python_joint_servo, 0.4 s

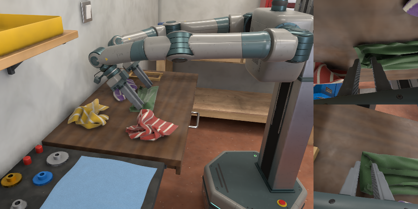R joints 85 8 -91 47 -62 109 -130, 624 -49 835, -62 13 -77, 15 99 5, 26. L joints 92 5 -122 32 126 -114 16, 661 186 836, -62 13 -77, -15 -99 -5, 26. Torso joints 595. Base. Camera 594 1177 1333, -1 -89 -45, -100 1 1
right.servo_j([1.475, 0.144, -1.580, 0.820, -1.076, 1.909, -2.263])
right.gripper.move(0.026)
left.servo_j([1.608, 0.094, -2.122, 0.562, 2.191, -1.994, 0.279])
left.gripper.move(0.026)
torso.move(0.595)
base.move(0.000, 0.000, 0.000)

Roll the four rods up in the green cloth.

right.servo_j([1.537, 0.182, -1.580, 0.926, -1.126, 1.848, -2.213])
left.servo_j([1.688, 0.163, -2.087, 0.723, 2.177, -1.878, 0.354])
